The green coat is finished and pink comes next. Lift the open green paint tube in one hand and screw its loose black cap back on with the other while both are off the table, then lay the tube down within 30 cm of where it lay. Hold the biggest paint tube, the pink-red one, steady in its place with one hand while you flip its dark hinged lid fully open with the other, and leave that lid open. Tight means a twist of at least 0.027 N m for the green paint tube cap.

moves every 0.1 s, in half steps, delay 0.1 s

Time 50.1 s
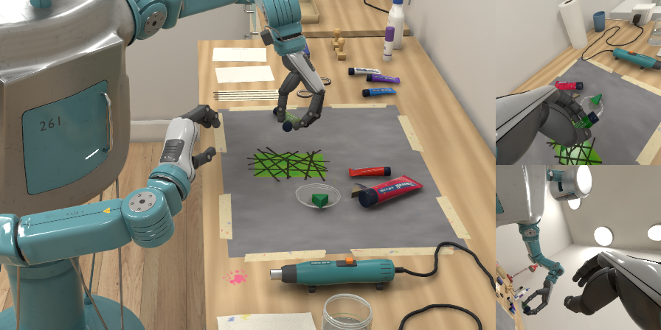C530 R484658554550534579496409542031t515524624i521569625m504569625e395674505 L525686627467592480406470517019t516471624i523438625m506436625e496648710

L546538595510478485500
L548536596510478485500
L548536596511478484500
L548536596511480484500
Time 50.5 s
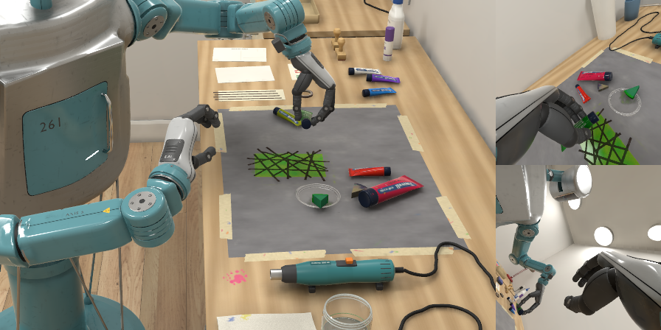C530 R484658554550534579496409542031t515524624i521569625m504569625e395674505 L535694647480596481402479500019t516471624i523438625m506437625e483668714

L548536596509480484500
L548536596509478484500e445528516
L546538595509478484500
L545542592509480484500
